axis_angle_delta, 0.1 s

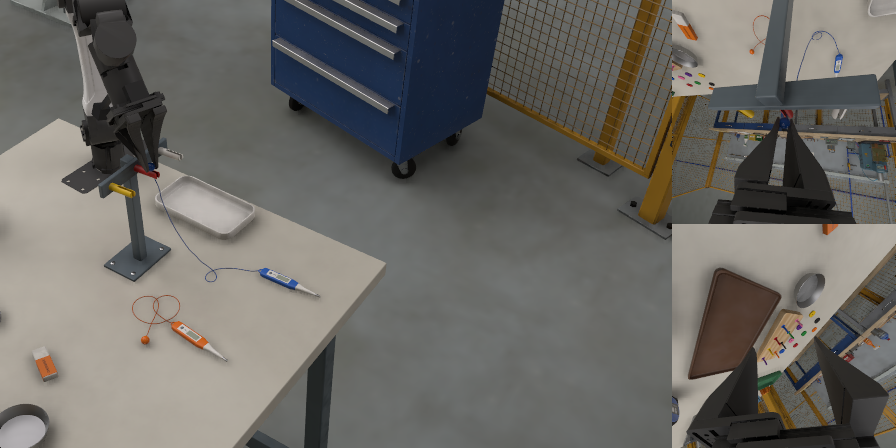R 306 -298 126, 66 0 -75, 53 72 46, 75. L 355 139 234, 66 -21 -72, 36 93 5, 13. Camera 1182 -608 1062, -41 64 -65, 82 57 5

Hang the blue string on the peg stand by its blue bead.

left position: -0.5 0.2 -0.2; rotation: 0.47 0.80 0.38 0.2; gripper: 1.1
